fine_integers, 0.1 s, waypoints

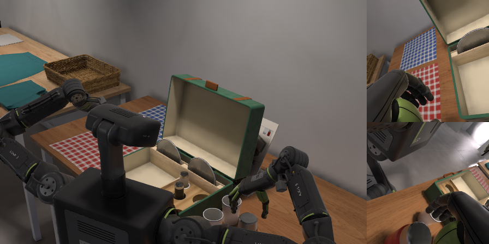R 280 -298 178, -1 0 -100, -15 99 1, 74, tips 15 2 124, 21 91 126, 4 91 125, -13 92 122, -28 93 108. L 397 329 245, -1 0 -100, -100 -1 1, 31, tips 15 -24 124, 21 -69 126, 4 -70 125, -12 -71 122, -28 -72 109. Base. Camera -748 -580 1021, 80 39 -46, 45 -89 1
27976,-29765,17790,2414,-31217,-70,7390,1500,217,12440,2122,9116,12560,359,9099,12542,-1259,9205,12191,-2757,9273,10795,39706,32914,24461,22287,-22077,-143,3084,1497,-2385,12448,2125,-6925,12566,404,-7013,12545,-1249,-7061,12182,-2776,-7187,10949,0,0,0

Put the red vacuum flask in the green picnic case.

27976,-29765,17590,2422,-31217,-69,7397,1506,201,12436,2147,9162,12527,361,9117,12543,-1269,9154,12170,-2753,9291,10794,39710,32902,24472,22345,-22033,-242,3099,1481,-2347,12446,2122,-6953,12564,402,-7008,12549,-1246,-7068,12178,-2774,-7222,10855,-69,-7,0
